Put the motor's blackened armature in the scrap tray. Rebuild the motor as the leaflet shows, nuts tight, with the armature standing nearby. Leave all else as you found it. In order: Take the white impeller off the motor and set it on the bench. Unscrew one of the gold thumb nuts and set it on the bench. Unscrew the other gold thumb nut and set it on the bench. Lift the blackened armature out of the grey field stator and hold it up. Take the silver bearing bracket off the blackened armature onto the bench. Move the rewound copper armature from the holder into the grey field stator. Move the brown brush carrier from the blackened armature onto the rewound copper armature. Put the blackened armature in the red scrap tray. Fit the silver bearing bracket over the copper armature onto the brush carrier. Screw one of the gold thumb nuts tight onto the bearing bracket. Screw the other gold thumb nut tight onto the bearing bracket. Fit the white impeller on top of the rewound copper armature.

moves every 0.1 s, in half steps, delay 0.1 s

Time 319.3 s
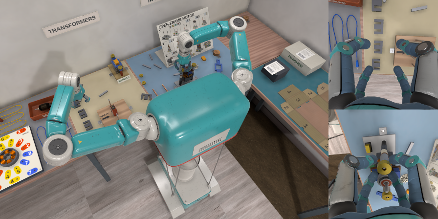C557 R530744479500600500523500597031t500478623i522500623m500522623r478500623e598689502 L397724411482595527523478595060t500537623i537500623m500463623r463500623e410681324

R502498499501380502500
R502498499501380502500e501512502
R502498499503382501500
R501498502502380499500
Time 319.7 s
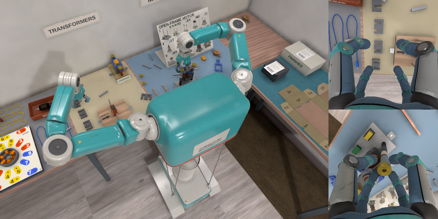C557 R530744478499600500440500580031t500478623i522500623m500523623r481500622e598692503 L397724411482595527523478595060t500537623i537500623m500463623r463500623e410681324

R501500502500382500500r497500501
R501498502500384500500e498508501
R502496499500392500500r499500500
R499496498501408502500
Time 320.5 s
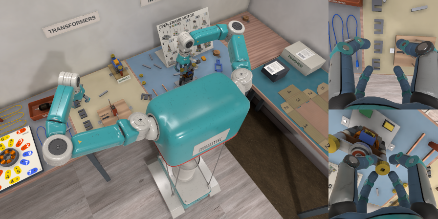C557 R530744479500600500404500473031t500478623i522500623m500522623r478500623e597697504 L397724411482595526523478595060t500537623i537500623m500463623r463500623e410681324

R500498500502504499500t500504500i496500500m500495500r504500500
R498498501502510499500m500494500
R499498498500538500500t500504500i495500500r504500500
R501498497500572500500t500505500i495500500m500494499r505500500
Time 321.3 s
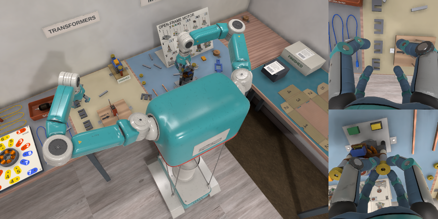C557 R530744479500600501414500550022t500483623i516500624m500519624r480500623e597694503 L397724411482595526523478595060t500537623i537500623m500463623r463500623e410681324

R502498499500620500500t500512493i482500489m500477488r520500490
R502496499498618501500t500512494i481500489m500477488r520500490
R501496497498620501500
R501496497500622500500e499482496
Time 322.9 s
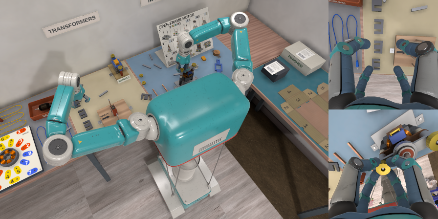C557 R530745479500600500562500421019t500484622i515500623m500517623r483500623e598681500 L397724411482595526523478595060t500537623i537500623m500463623r463500623e410681324

R499496496500618500500
R499494496500618500500
R499494498500620500500e499476492
R499494498500618500500
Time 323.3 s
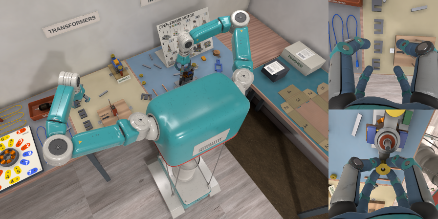C557 R530745479500600500479500402019t500484623i515500623m500517623r483500623e598678499 L397724411482595526523478595060t500537623i537500623m500463623r463500623e410681324

R499494498500606500500
R499494498500590500500i481501489r518501491
R499494498500556500500i481501489r518501491
Ri481501489r518501491
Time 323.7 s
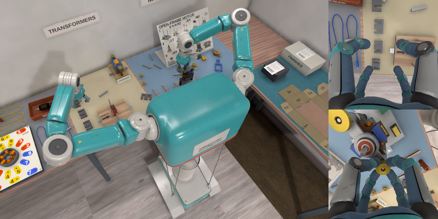C557 R530745479501600500420500440019t500484623i515500623m500517623r483500623e597674498 L397724411482595526523478595060t500537623i537500623m500463623r463500623e410681324

Ri481501489r518501491
Ri481501489r518501491
Rt500509495i485501492m501484492r514501493
R500496500501498502500t500503499i495500498m500494498r505500498
R499496498501490502500t500499500i501500500m500501500r499500500
R499496498500460500500t500498500i502500500m500502500r498500500
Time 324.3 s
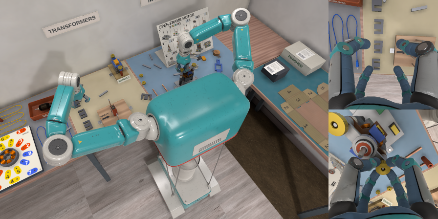C557 R530745479500600500418500442019t500484623i516500623m500517623r483500623e597674498 L397724411482595527523478595060t500537623i537500623m500463623r463500623e410681324

R499496498500428500500t500497500i503500500m500503500r497500500
R500496500500402500500t500497499i503500499m500503499r497500499e500512504
R500498500500388500500r498500500
R501498497502382499500i502500500m500502500
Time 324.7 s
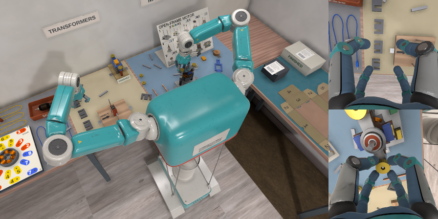C557 R530744479500600500453500411026t500480623i519500623m500520624r480500623e598676499 L397724411482595527523478595060t500537623i537500623m500463623r463500623e410681324

R501498497502380499500t500499500i502500500
R501498497500380500500t500499501m500501500e500514504
R499498498500382500500
R499498498500382500500
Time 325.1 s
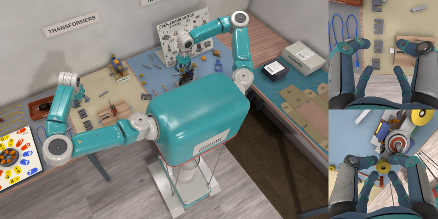C557 R530744479500600500538500407029t500479622i521500623m500522623r478500623e598680500 L397724411482595526523478595060t500537623i537500623m500463623r463500623e410681324

R501498502500380500500i503500501
R502498499500380500500
R501498497501382502500i501500501e503510503
R501498497501380502500
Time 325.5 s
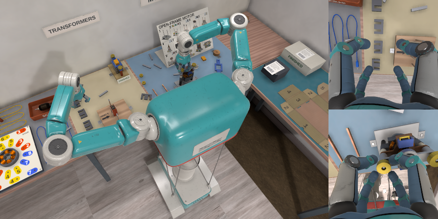C557 R529744479501600500595500470030t500478623i522500623m500522623r478500623e597684501 L397724411482595526523478595060t500537623i537500623m500463623r463500623e410681324

R502498499500380500500
R501498497500380500500
R501498497500382500500
R503498501500380500500e499514503
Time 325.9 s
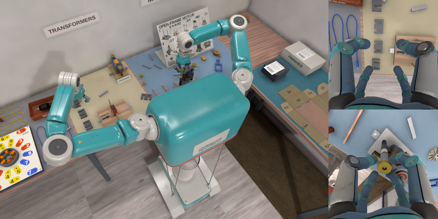C557 R529744478500600500584500554028t500478623i522500623m500520623r478500623e597687502 L397724411482595527523478595060t500537623i537500623m500463623r463500623e410681324

R500498500500382500500
R501496497501380502500
R501498497501380502500e501510502
R502498499500380500500
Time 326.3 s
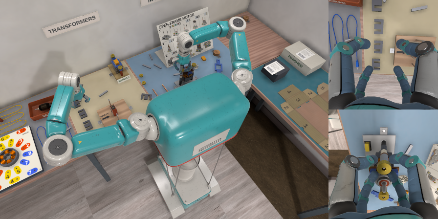C557 R530744479500600500513500599030t500478623i522500623m500522623r478500623e597690503 L397724411482595527523478595060t500537623i537500623m500463623r463500623e410681324

R502498499500380500500
R500498500500380500500
R501498502502380499500r498500500
R501498502500382500500e501510502
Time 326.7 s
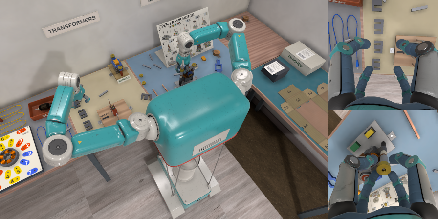C557 R530744479500600500432500573030t500478623i522500623m500522623r480500623e597693503 L397724411482595527523478595060t500537623i537500623m500463623r463500623e410681324

R502496499500382500500
R502496499500394500500
R500498500500410500500
R500498500500446500500
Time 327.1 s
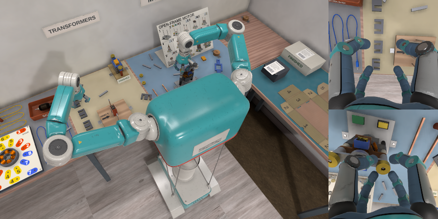C557 R530744479500600500400500498030t500478623i522500623m500522623r478500623e597696504 L397724411482595527523478595060t500537623i537500623m500463623r463500623e410682324

R499498498500480500500
hold
hold
R502498499501502502500t500504500i495500500m500496500r503500500
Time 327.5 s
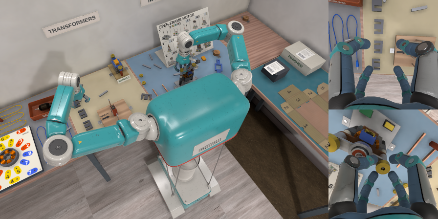C557 R530744479501600500403501474030t500478623i522500623m500522623r478500623e597697504 L397724411482595527523478595060t500537623i537500623m500463623r463500623e410682324

R502498499501510502500t500505500i494500500r504500500
R501496497500540500500t500505500i494500500m500495500r504500500
R501496497498572501500t500505500i494500499m500495500r504500500e504490499
R501498497498598501500t500505500i494500499m500500499r505500500
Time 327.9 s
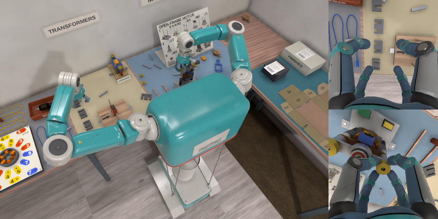C557 R530744479500600500401500486023t500483623i518500624m500519623r481500623e597697504 L397724411482595527523478595060t500537623i537500623m500463623r463500623e410682324

R502498499500612500500t500502499i498500499m500498499r501500499
R502498499499618498500t500506497i491500496m500490496r508500496
R501498497499620498500t500510494i484500491m500482492r515500492e504482499
R502498499500618500500t500514492i479500488m500478489r520500490
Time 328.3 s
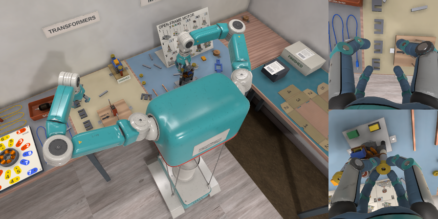C557 R530744479500600500420500560021t500484623i516500624m500518623r482500623e598694503 L397724411482595527523478595060t500537623i537500623m500463623r463500623e410682324

R502496499500620500500
R503496497498620501500m500480489r518500491
R501496497498618501500t500512493
R503496497499618498500e500478496
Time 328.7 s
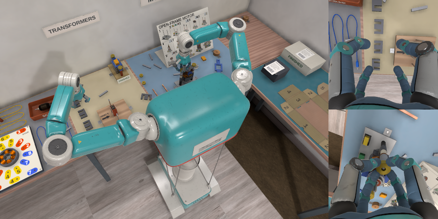C557 R530744479499600500496500600018t500485623i515500623m500517623r484500622e598691503 L397724411482595526523478595060t500537623i537500623m500463623r463500623e410681324

R503496497499620498500
R503496497499620498500
R503496497498618501500
R503496497500620500500
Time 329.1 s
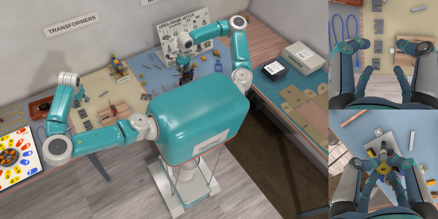C557 R529744479500600500574500568018t500485623i516500623m500517623r484500622e598687502 L397724411482595526523478595060t500537623i537500623m500463623r463500623e410681324

R503496497500620500500
R502496495497620499500e502478495
R502496495498618501500
R502496495500618500500
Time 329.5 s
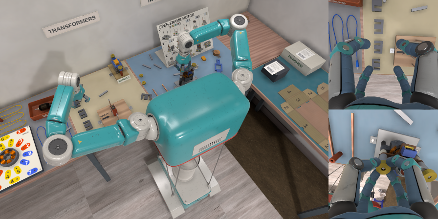C557 R530744479499600500599501487018t500485623i516500623m500517623r484500622e598684501 L397724411482595526523478595060t500537623i537500623m500463623r463500623e410681324

R502496495499620498500
R500496496497620499500
R500496496498618501500
R500496496500618500500
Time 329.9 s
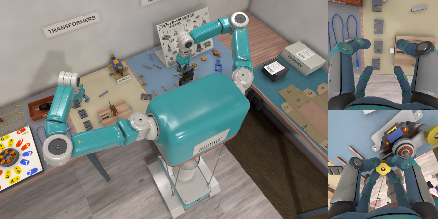C557 R530745479500600500553500415018t500485623i515500623m500516623r483500623e598681500 L397724411482595526523478595060t500537623i537500623m500463623r463500623e410681324

R500496496500620500500e499476492
R500496496498620501500i480501489m501481490r517501490
R501496497498616501500
R501496497498606501500
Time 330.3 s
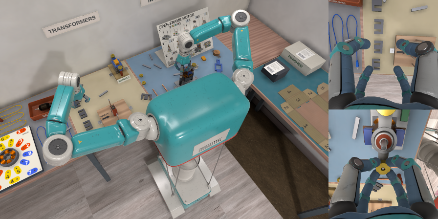C557 R530745479500600500469500405018t500484623i515500623m500516623r483500623e598677499 L397724411482595526523478595060t500537623i537500623m500463623r463500623e410681324

R499496498500590500500
R499496498500556500500
hold
hold
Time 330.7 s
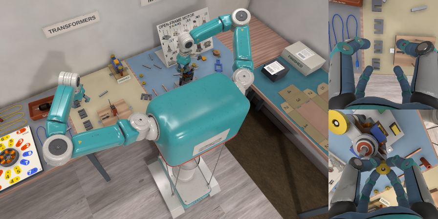C557 R530745479499600500419500442018t500485623i515500623m500517623r483500622e598675498 L397724411482595527523478595060t500537623i537500623m500463623r463500623e410681324

hold
R499496498500498500500t500507497i490500495m501490495r509500496
R499496498500490500500t500501500i499500500m500499500r501500500
R499496498500462500500t500498500i501500500m500501500r499500500
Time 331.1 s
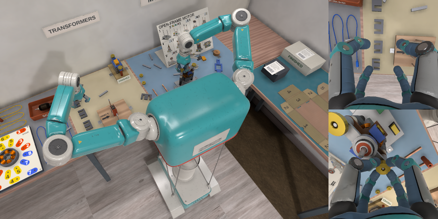C557 R530745479500600500419500442019t500484623i515500623m500517623r483500622e598675498 L397724411482595527523478595060t500537623i537500623m500463623r463500623e410681324

R499496498500428500500t500497500i502500500m500503500r497500500
R499498498500402500500t500497499i503500499m500504499r497500499e502512506
R500498500503390501500
R502498499503384501500t500498499i502500499m500502500
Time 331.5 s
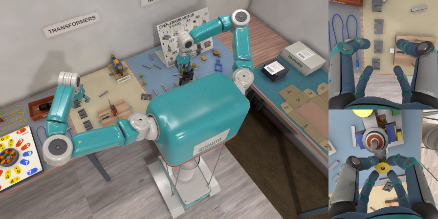C557 R530744479500600500462499407026t500481623i518500623m500520623r480500622e598677499 L397724411482595527523478595060t500537623i537500623m500463623r463500623e410681324

R501498497500384500500t500499500i503500500r500500501
R501498497500382500500t500499501r500500501e500514504
R499498498503382501500t500499501r500500501
R499496498503382501500r499500500
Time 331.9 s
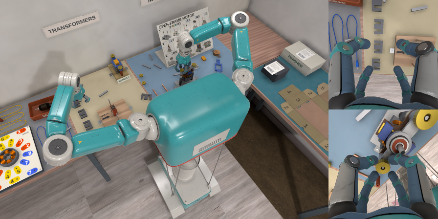C557 R530744479500600499545500411029t500479623i520500622m500522623r479500623e598680500 L397724411482595526523478595060t500537623i537500623m500463623r463500623e410681324

R501498502500382500500i503500501
R501500502500382500500e502516506
R501498497501382502500
R500496496501382502500
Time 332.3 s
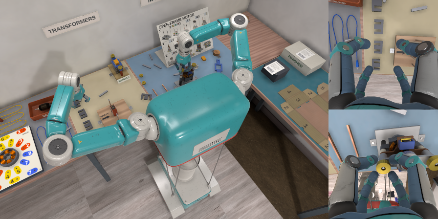C557 R530744479500600500597500477029t500479623i522500623m500521623r478500623e598684501 L397724411482595527523478595060t500537623i537500623m500463623r463500623e410681324

R501498497502384499500m500501500
R502498499502384499500e499510503
R502498499501382502500
R503498501501382502500m500502501
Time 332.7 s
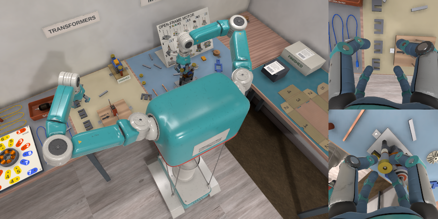C557 R530744478500600500581500559028t500479623i522500623m500520622r478500623e598687502 L397724411482595527523478595060t500537623i537500623m500463623r463500623e410681324

R503498503500382500500
R500498500500382500500e499512503
R501498497501382502500
R501496497501382502500
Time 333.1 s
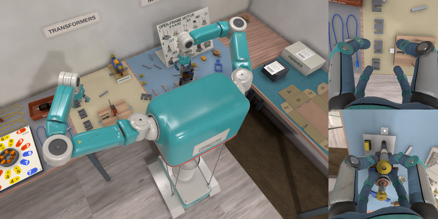C557 R530744479500600500508500600030t500479623i522500623m500522623r478500623e598690503 L397724411482595527523478595060t500537623i537500623m500463623r463500623e410681324

R502498499503382501500
R500498500503382501500e494510500
R501498502502382499500
R501500504500382500500
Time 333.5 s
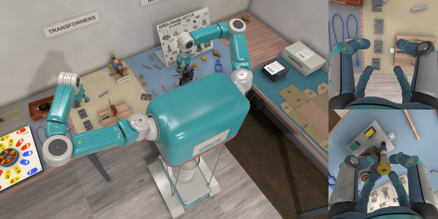C557 R530744478499600501429499571030t500479623i522500623m500523623r480500622e598693503 L397724410482595527523478595060t500537623i537500623m500463623r463500623e410681324

R501498502500384500500
R499496498501394502500e498510501
R499496498501412502500
R502498499502446499500
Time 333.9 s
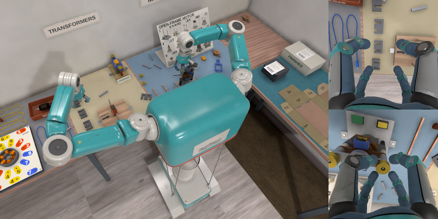C557 R530744479499600500400499499030t500479623i522500623m500523623r478500623e598696504 L397724411482595526523478595060t500537623i537500623m500463623r463500623e410681324

hold
R501498497500498500500
hold
Rt500505500i496500500m500495500r503500501
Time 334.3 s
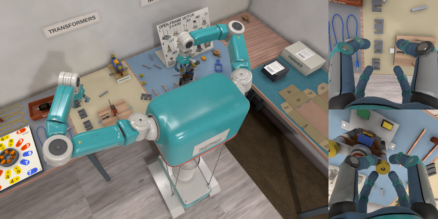C557 R530744479500600500402500483030t500479623i522500623m500523623r478500623e597697504 L397724411482595527523478595060t500537623i537500623m500463623r463500623e410682324

R500498500500502500500i495500500r504500501
R500496500500510500500t500506500i495500500m500495500r505500500
R499496498500538500500t500506500i494500500m500494500r506500500
R499498498499572498500t500501500i494500500m500499500r502500500
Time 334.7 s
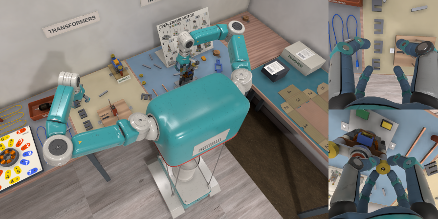C557 R530744479500600500401500489022t500483624i518500623m500519624r481500624e597697504 L397724411482595527523478595060t500537623i537500623m500463623r463500623e410682324

R499498498499596498500t500500499i494500500r501500499e499484498
R501498497500610500500t500509495i490500495m500489494r512500494
R502498499500616500500t500515493i484500490m500481490r520500490
R502498499498618501500t500516493i482500489m500479489r522500489
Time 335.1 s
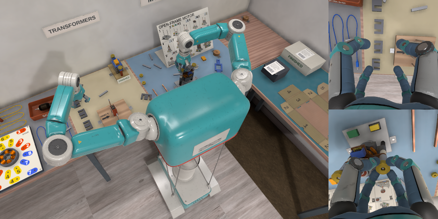C557 R530744479500600500418500558020t500484623i515500624m500518623r482500624e597694503 L397724411482595527523478595060t500537623i537500623m500463623r463500623e410681324

R502498499500618500500t500515493i481500489m500478488r522500488
R502496499499618498500t500515491i479500487m500475486r524500486e501484497
R502496499499618498500t500517490i477500485m500473484r526500484
R503496501499618498500i476500484m500472482r527500483
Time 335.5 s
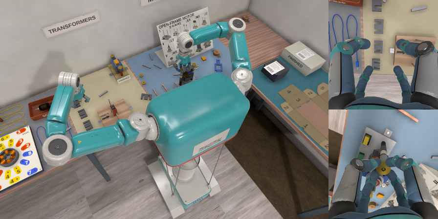C557 R529744479500600500491500600018t500486623i515500623m500518623r483500623e597692503 L397724411482595526523478595060t500537623i537500623m500463623r463500623e410681324

R504496499500618500500t500517490m500473484
R506496498500614500500e505482496
R506496498500588500500
R501496497500486500500m499472483r526501484
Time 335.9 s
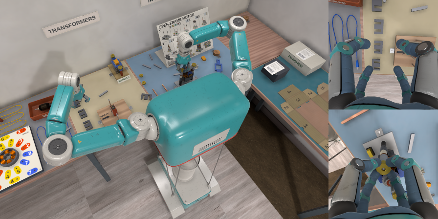C557 R529744479500600500566500575018t500486623i515500623m500517623r484500623e598689502 L397724411482595526523478595060t500537623i537500623m500463623r463500623e410681324

Ri475501484m499472483r524501485
hold
hold
hold
R500498500500528500500i475501484m500472483r525501485
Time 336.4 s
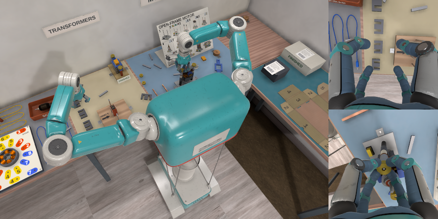C557 R529744479500600500555500584018t500486623i515500623m500518624r484500623e597689502 L397724411482595527523478595060t500537623i537500623m500463623r463500623e410681324

R500498500500554500500i475501484r525501485
R500496500500566500500t500514492i478501487m500475486r521502488
R499496498500562500500t500516491i476502485m500473484r523502487
R501496497500540500500t500517490i474502483m500472482r525502485
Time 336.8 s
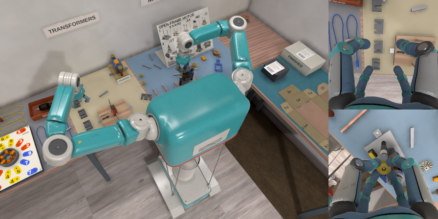C557 R529744479500600500582500558018t500486623i515500623m500518623r484500623e597688502 L397724411482595527523478595060t500537623i537500623m500463623r463500623e410681324

Ri475502484r525502485
Ri475502484m500472483r525502485
Ri474502483r525502485
Rt500513493i480502488m500478488r519502489
Rt500505498i493501497m500492497r507501497
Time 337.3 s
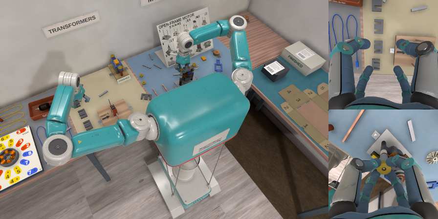C557 R529744479500600500587500549018t500486623i516500623m500518623r484500623e597688502 L397724411482595526523478595060t500537623i537500623m500463623r463500623e410681324

Rt500499500i501500500m500501500r499500500
Rt500498500i502500500m500502500r498500500
Rt500497500i502500500m500503500r497500500
Rt500496500i503500500m500503500r496500500
Rt500487500i512500499m500512499r488500500
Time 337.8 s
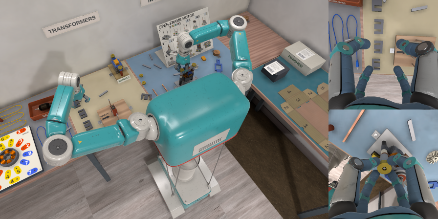C557 R529744479500600500588500548024t500483623i519500623m500520624r481500623e597688502 L397724411482595527523478595060t500537623i537500623m500463623r463500623e410681324

Rt500480500i519500500m500523499r481500500
Rm500526498r484500500
Rm500527499
Rm500527499
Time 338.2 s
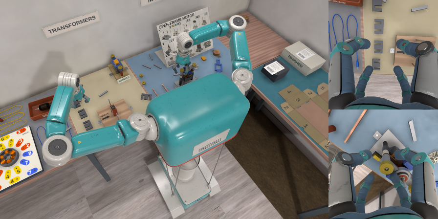C557 R528744478499600500588500548049t500464623i535500623m500527621r465500623e597687502 L397724410482595527523478595060t500537623i537500623m500463623r463500623e410681324

Rm500527500
Rm500529500
R508490510500500500500m500530500
R510478509500502500500m500531499
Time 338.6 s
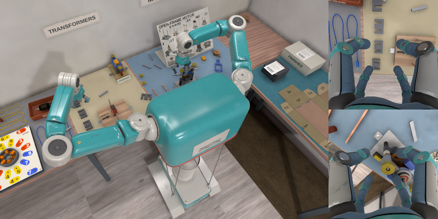C557 R528744477499600500588500548055t500463623i538500623m500531621r463500623e596687502 L397724410482595527523478595060t500537623i537500623m500463623r463500623e410681324

R509468512500514500500m500529499
R508466514500530500500
R516466528501548502500
R529470540498564501500m500487502
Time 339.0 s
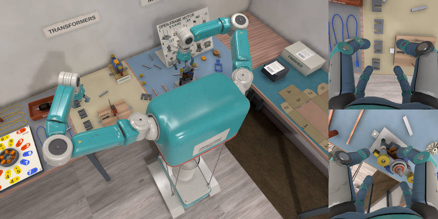C557 R530737480500600500594500534083t500463623i538500623m500559621r463500623e598684501 L397724411482595526523478595060t500537623i537500623m500463623r463500623e410681324

R541482559498578501500m500479503
R551494574500586500500m500479502e564490487
R555498584500590500500
R557496583500592500500m500494500
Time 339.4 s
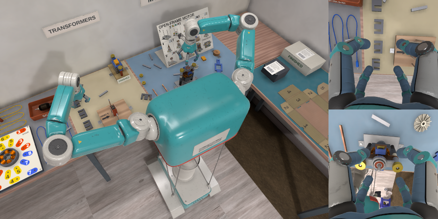C557 R539735494500600500597500475066t500463623i538500623m500542623r462500623e609682499 L397724411482595526523478595060t500537623i537500623m500463623r463500623e410681324

R556498581500590500500m500497500
R556500581500592500500
R549510573500592500500
R542524561500592500500
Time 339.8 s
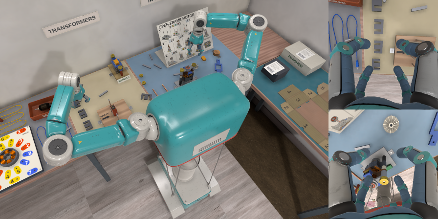C557 R551735511499600500559500419062t500463623i538500623m500538623r462500623e621682496 L397724411482595527523478595060t500537623i537500623m500463623r463500623e410681324

R530544544500590500500e516512498
R520564529497590499500e507514501
R510574513498584501500
R501576504500576500500
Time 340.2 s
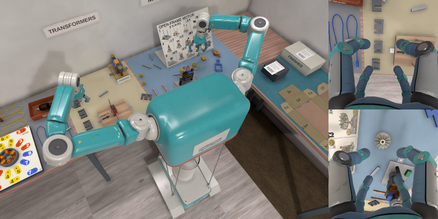C557 R557747520500600499497499400062t500463623i538500623m500538623r462500623e625685496 L397724411482595527523478595060t500537623i537500623m500463623r463500623e410681324

R499562498500558500500
R499546498500536500500
R499546498500516500500
R499554498
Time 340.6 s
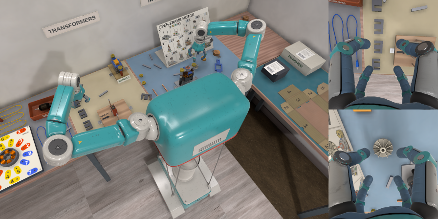C557 R557761520499600500461500408062t500463623i538500623m500538623r462500623e623691498 L397724411482595527523478595060t500537623i537500623m500463623r463500623e410681324

R502548499
R500534500
R500516500
hold
